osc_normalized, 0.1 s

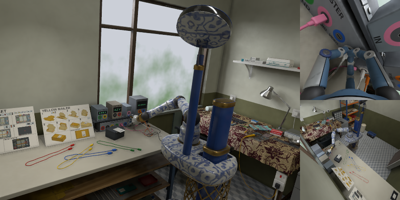R 769 20 47, 85 4 -53, 28 -88 38, 1, tips 0 -13 145, 0 1 139, -10 8 144. Base. Camera -875 1146 818, 75 -61 -26, -61 -79 9

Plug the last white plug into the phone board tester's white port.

[-0.015, -0.002, 0.000, 0.000, 0.000, 0.000, 1.00, 0.000, -0.050, 0.025, 0.031, 0.019, 0.022, -0.060, 0.040, 0.041, 0.000, 0.000, 0.000]
